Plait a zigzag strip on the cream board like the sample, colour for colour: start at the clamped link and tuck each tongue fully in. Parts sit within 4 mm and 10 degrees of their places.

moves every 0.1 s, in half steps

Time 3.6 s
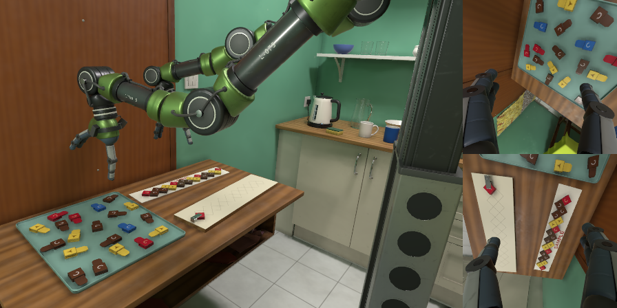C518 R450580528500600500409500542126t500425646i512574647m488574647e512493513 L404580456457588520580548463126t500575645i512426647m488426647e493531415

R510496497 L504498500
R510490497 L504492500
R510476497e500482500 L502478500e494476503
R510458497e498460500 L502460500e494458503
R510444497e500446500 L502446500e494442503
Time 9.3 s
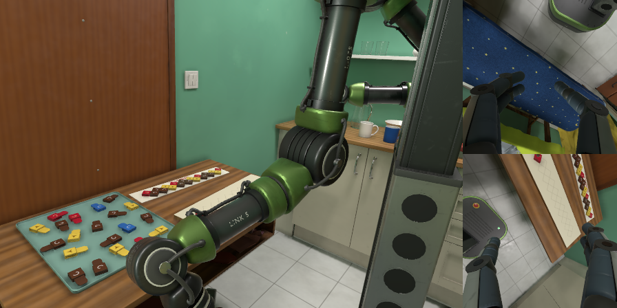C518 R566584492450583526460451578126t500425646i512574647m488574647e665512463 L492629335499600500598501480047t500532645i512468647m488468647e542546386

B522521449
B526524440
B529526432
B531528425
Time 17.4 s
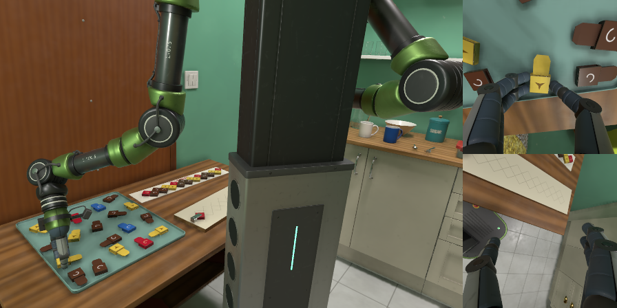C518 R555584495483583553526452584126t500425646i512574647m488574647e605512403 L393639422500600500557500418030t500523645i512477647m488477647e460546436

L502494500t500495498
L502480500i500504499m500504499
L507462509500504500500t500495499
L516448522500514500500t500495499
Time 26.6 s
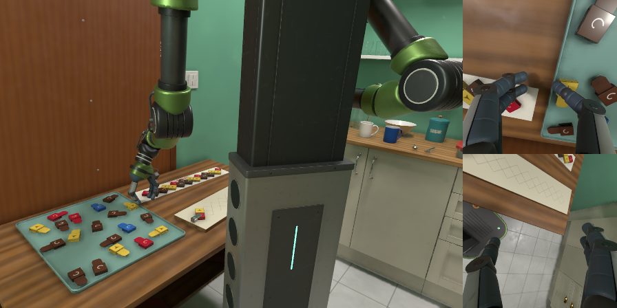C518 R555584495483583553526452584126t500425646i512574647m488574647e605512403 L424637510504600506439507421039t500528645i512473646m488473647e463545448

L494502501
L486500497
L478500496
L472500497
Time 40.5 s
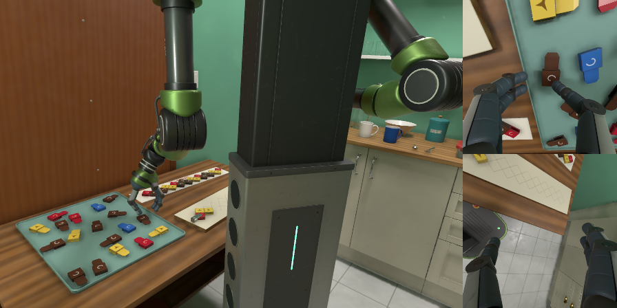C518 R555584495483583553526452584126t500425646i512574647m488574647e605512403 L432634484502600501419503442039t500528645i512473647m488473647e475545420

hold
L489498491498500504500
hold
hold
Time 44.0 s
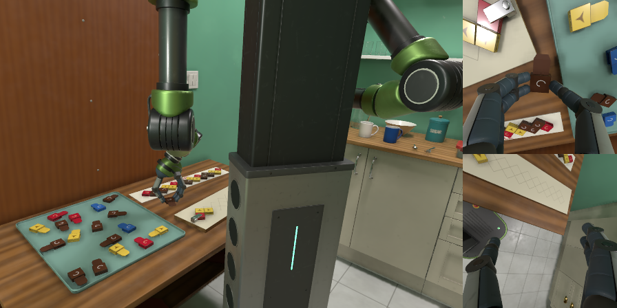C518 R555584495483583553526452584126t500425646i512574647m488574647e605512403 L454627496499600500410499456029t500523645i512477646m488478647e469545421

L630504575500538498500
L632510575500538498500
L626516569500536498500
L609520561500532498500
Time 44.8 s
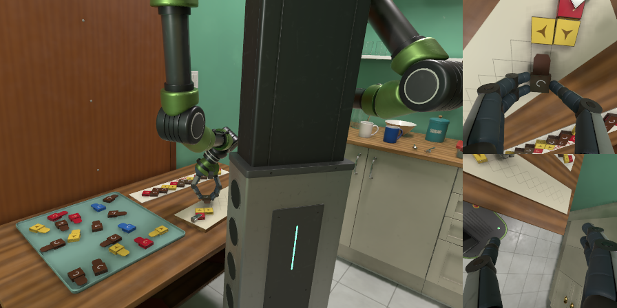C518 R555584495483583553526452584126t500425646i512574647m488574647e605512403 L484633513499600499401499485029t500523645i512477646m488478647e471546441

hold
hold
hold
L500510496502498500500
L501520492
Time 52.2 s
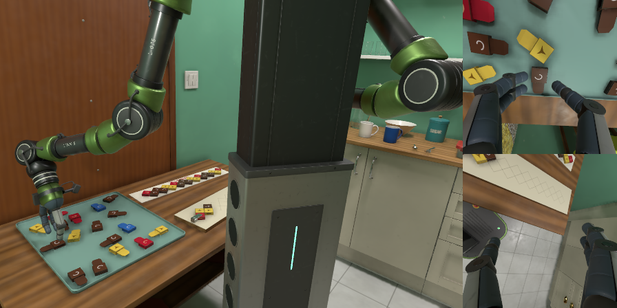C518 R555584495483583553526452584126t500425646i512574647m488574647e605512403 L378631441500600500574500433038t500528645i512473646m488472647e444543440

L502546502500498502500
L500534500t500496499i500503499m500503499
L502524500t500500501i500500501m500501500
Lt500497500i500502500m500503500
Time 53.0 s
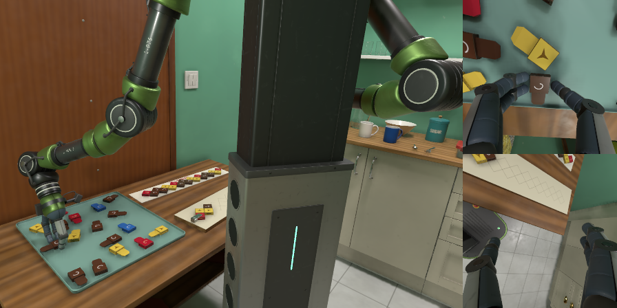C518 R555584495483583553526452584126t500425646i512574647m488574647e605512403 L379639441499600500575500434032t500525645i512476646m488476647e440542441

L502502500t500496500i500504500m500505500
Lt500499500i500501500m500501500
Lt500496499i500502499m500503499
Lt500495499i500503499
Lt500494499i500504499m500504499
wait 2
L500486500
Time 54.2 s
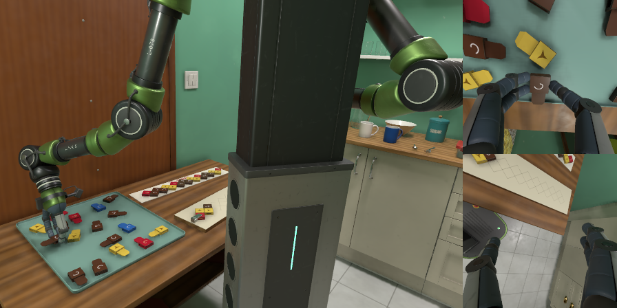C518 R554584495483583553526451584126t500425646i512574647m488574647e605512403 L380634442499600500575501433029t500523645i512477646m488477647e445543440

L571450563504514518500
L599458584506518521500
L619468598508522519500
L633480605510524515500
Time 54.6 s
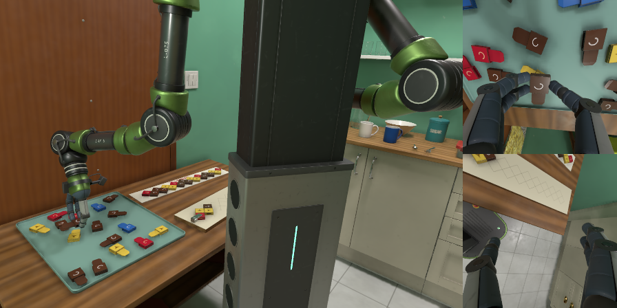C518 R555584495483583553526452584126t500425646i512574647m488574647e605512403 L393627455489599503568510427029t500523645i512477646m488477647e465546437

L639490604509524509500
L641496600510524503500
L642500594510524499500
L640502586512524495500
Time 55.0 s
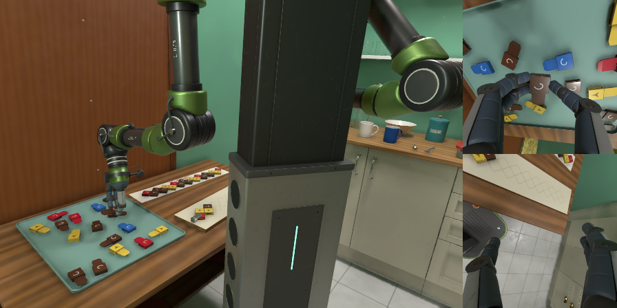C518 R555584495483583553526452584126t500425646i512574647m488574647e605512403 L416625472485598509557516419029t500523645i512477646m488477647e478546428

L641502580509522493500
L638502574509522491500
L638500570507522491500
L639500564507522489500
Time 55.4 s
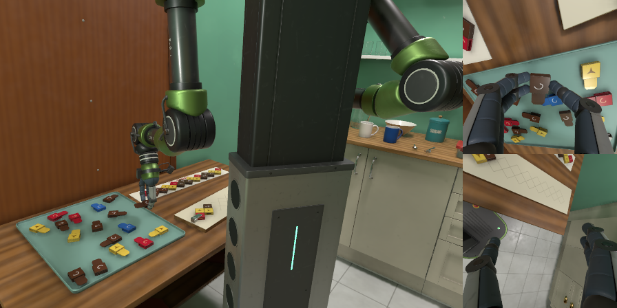C518 R555584495483583553526452584126t500425646i512574647m488574647e605512403 L438625484489598515547518413029t500523645i512477646m488477647e478545420

L639500562505522487500
L643502558503522488500
L644502555501522488500
L650502553499522488500
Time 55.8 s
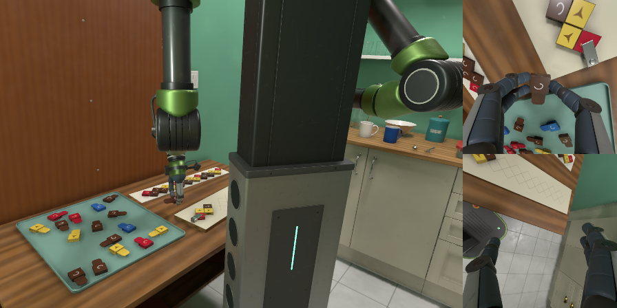C518 R555584495483583553526452584126t500425646i512574647m488574647e605512403 L461625494496598517537517409029t500523645i512477646m488477647e472545419

L654504550495522488500
L662510548489524491500
L663516543483524496500
L648522535480522500500
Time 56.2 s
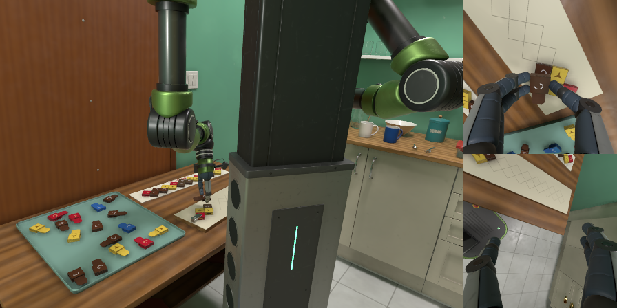C518 R555584495483583553526452584126t500425646i512574647m488574647e605512403 L487627502502599512525511404029t500523645i512477646m488477647e468546430

L623528527478518504500
L584528517480512504500
L551526511486508503500
L524518504
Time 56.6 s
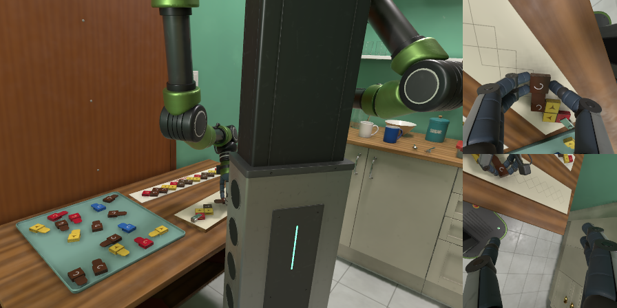C518 R555584495483583553526452584126t500425646i512574647m488574647e605512403 L504631505500600501517501401029t500523645i512477646m488477647e472546446

hold
L502502500
hold
hold
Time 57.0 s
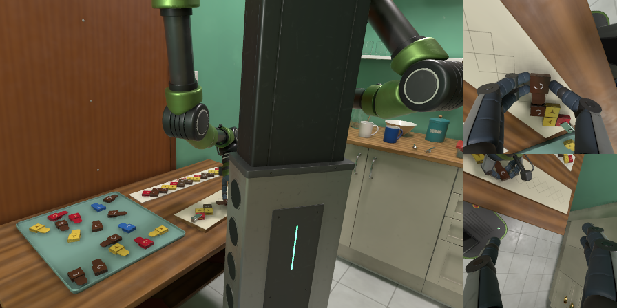C518 R555584495483583553526452584126t500425646i512574647m488574647e605512403 L505632505500600500516500401029t500523645i512477646m488477647e473545448

hold
L494512499
L489524495500502500500
L485528493
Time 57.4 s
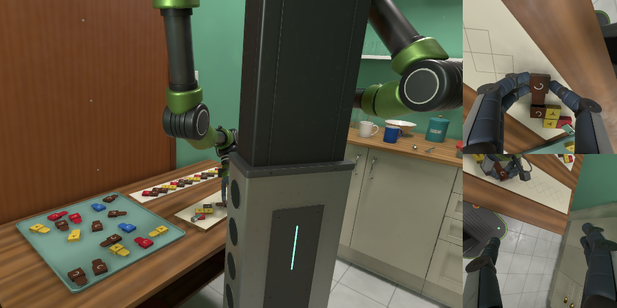C518 R555584495483583553526452584126t500425646i512574647m488574647e605512403 L504635505500600500515500401029t500523645i512477646m488477647e473545448

L485520495
L481510496
L478504496
L471502493
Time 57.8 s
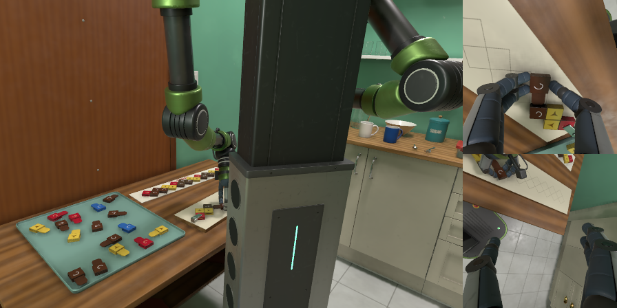C518 R555584495483583553526452584126t500425646i512574647m488574647e605512403 L501636504500600500515500401029t500523645i512477646m488477647e473545448

L467502493
L465502494
L465500494
L471500495
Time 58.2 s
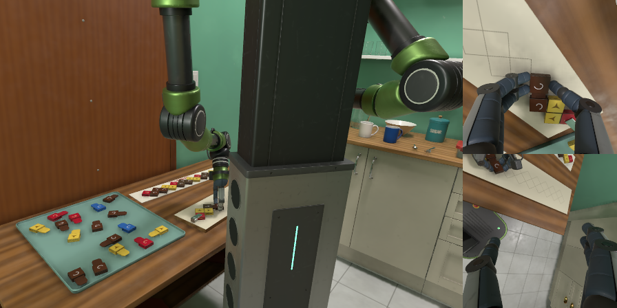C518 R555584495483583553526452584126t500425646i512574647m488574647e605512403 L496636503500600500515500401028t500523645i512477646m488477647e471546445

L479500496
L488500497
hold
hold
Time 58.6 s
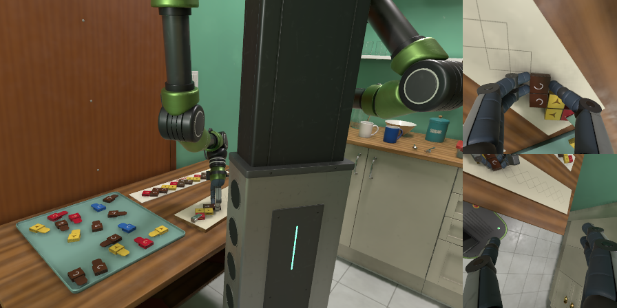C518 R555584495483583553526452584126t500425646i512574647m488574647e605512403 L494636503500600500515500401029t500523645i512477646m488477647e471546444

hold
Lt500496498i500503499m500503499
Lt500499500i500501500m500501500
Lt500501500i500499500m500499500
Lt500502500i500498500m500498500
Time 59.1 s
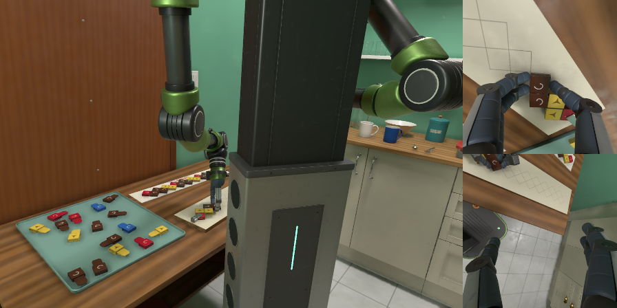C518 R555584495483583553526452584126t500425646i512574647m488574647e605512403 L494636503500600500515500401032t500524645i512476646m488476647e471546444

Lt500503500i500496500m500496500
Lt500504500i500496500m500496500
Li500498500
Lm500497500
L500498500
L500486500
L498472500502500498500t500501500
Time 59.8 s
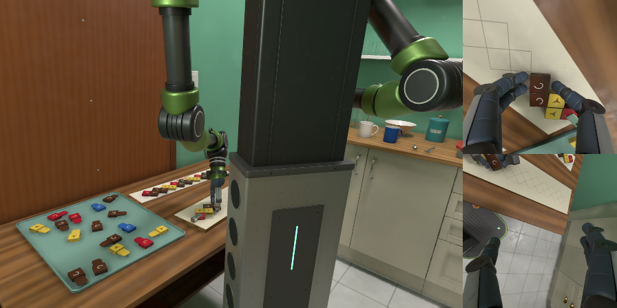C518 R555584495483583553526452584126t500425646i512574647m488574647e605512403 L494636503500600500515500401038t500528645i512473647m488472647e471546444

L490464499510506497500m500501500
L476460498517514494500
L444462500526530497500
L412462505530548501500
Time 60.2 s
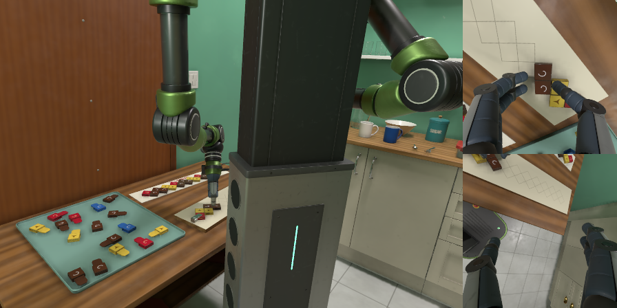C518 R555584495483583553526452584126t500425646i512574647m488574647e605512403 L489629504503599510505510401039t500528645i512473647m488473647e469546437

L388470509525560509500
L376480511514568517500
L375490513502570520500
L373496515494570521500
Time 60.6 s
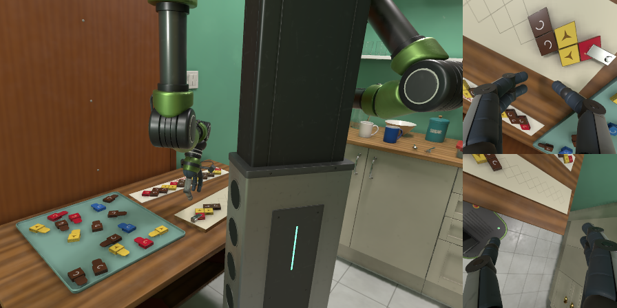C518 R555584494483583553526452584126t500425646i512574647m488574647e605512403 L469626505501598517467517407039t500528645i512473647m488473647e468546429

L375500515488568519500
L375504515484568516500
L375506515481568512500
L375506515481570508500
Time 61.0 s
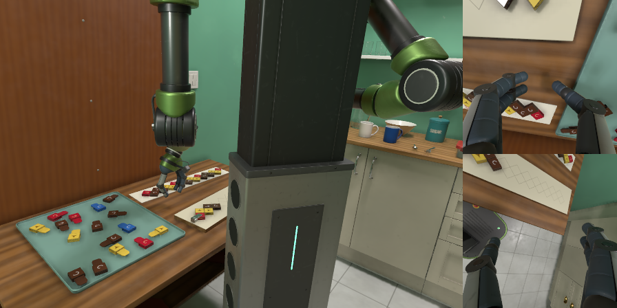C518 R555584495483583553526452584126t500425646i512574647m488574647e605512403 L449626508500600509434506425039t500528645i512473647m488473647e469546433

L371504515483572506500
L367504514484574504500
L361502516490576503500
L359502515494578503500
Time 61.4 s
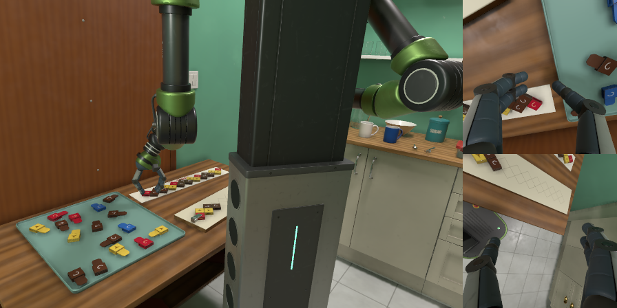C518 R555584495483583553526452584126t500425646i512574647m488574647e605512403 L427627510501600501409501459039t500528645i512473647m488473647e468546438

L359500515498580502500
L361502514498580502500
L365502514500576502500
L373506515500572504500
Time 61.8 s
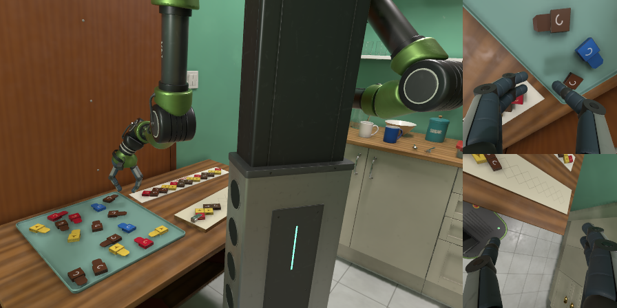C518 R555584495483583553526452584126t500425646i512574647m488574647e605512403 L405627512502600499400502502039t500528645i512473647m488473647e465546442

L389506513502562504500
L407508512502552504500
L430508507502538502500
L452508505502526502500
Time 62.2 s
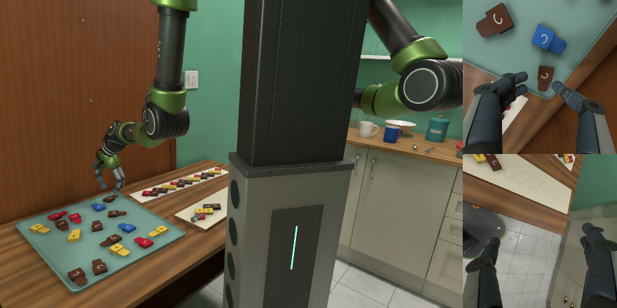C518 R555584495483583553526452584126t500425646i512574647m488574647e605512403 L390629514501600500405501530039t500528645i512473647m488473647e460545446

L474506501
hold
hold
L500500500
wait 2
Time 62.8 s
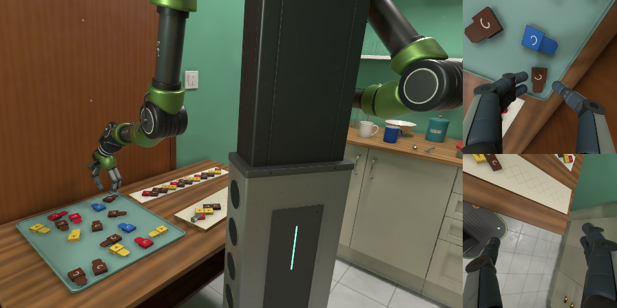C518 R555584495483583553526452584126t500425646i512574647m488574647e605512403 L387630514500600500406500534039t500528645i512473647m488473647e458545448

L502520500
L504540500
L504552500
L502548500
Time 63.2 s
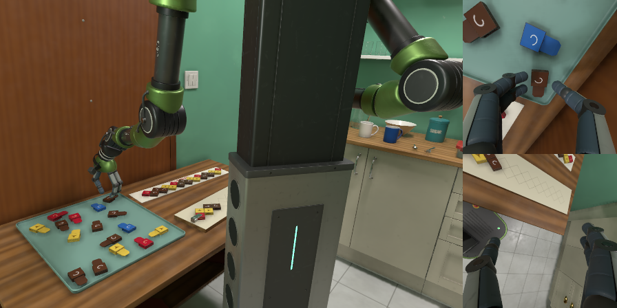C518 R555584495483583553526452584126t500425646i512574647m488574647e605512403 L388635514500600500406500534039t500528645i512473647m488473647e457545449

L500536500t500496499i500503499m500503499
L502524500t500499500i500501500m500501500
L502512500t500497500i500502500m500503500
Lt500501500i500500501m500500501
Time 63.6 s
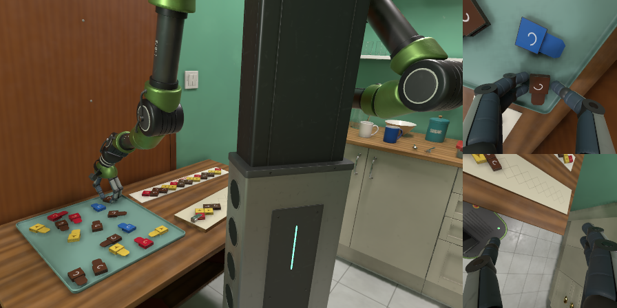C518 R555584495483583553526452584126t500425646i512574647m488574647e605512403 L388639514500600500406500534035t500527645i512474646m488474646e455544451

Lt500501500
Lt500496500i500504500m500505500
Li500505500m500505500
hold
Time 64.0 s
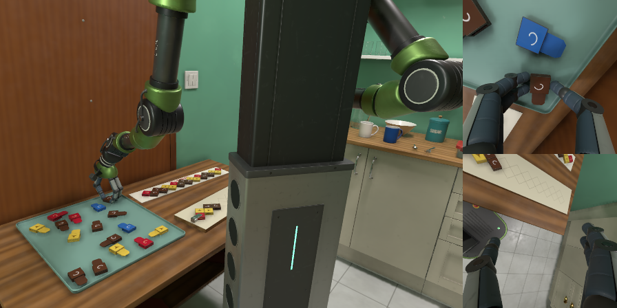C518 R555584495483583553526452584126t500425646i512574647m488574647e605512403 L388639514500600500406500534031t500524645i512477647m488477647e455544451

Lt500499500i500501500m500501500
Lt500497499i500503499m500503499
Lt500496499
Lt500494499i500505499m500505499
hold
L500502498
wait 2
L500488498
L502472498498498500500
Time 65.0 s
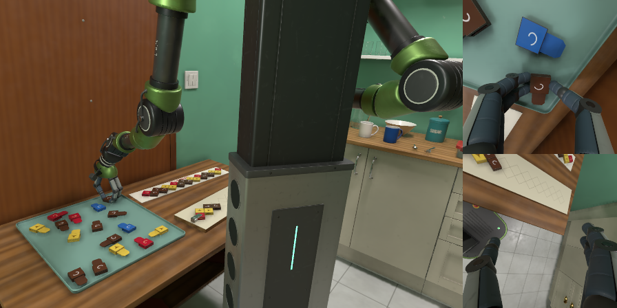C518 R555584495483583553526452584126t500425646i512574647m488574647e605512403 L388639514500600500406500534029t500523646i512478647m488478647e455544451

L512454501500486500500
L526444503500474500500
L549448503500454500500
L565454503500436500500
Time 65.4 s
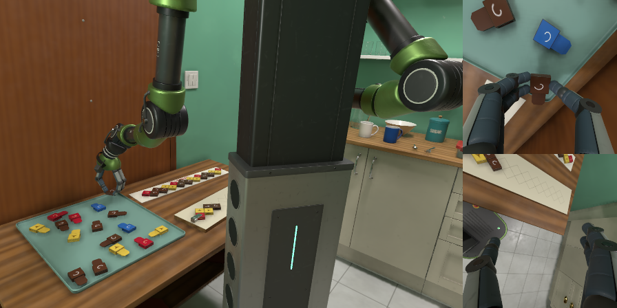C518 R555584495483583553526452584126t500425646i512574647m488574647e605512403 L392631515500600500402500518028t500523646i512478647m488478647e459545448

L575468504500424500500
L579478506500418500500
L579488508500416500500
L581494508502416500500
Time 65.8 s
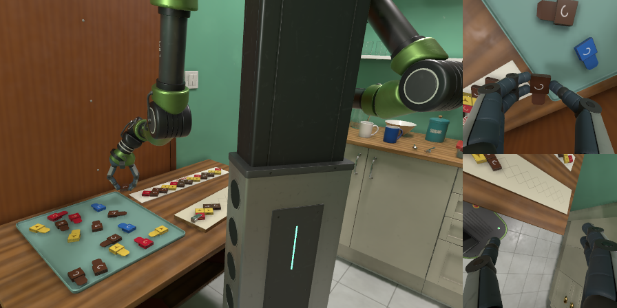C518 R555584495483583553526452584126t500425646i512574647m488574647e605512403 L405627516500600501404500472028t500523646i512478647m488478647e462545448

L581496508504416502500
L583496506506416501500
L583496504510418501500
L581496504514418501500
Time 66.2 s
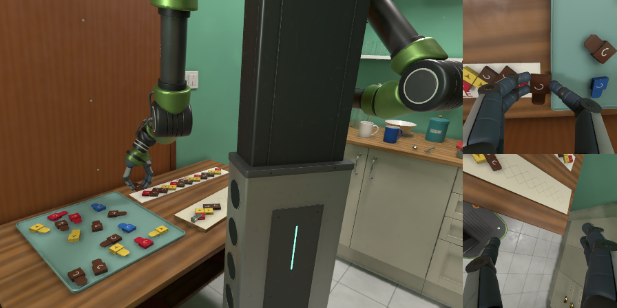C518 R555584495483583553526452584126t500425646i512574647m488574647e605512403 L419626517497600505427501431028t500523646i512478647m488478647e463545450

L581498504516418498500
L581496504518418496500
L581496504517418492500
L581496504517418490500
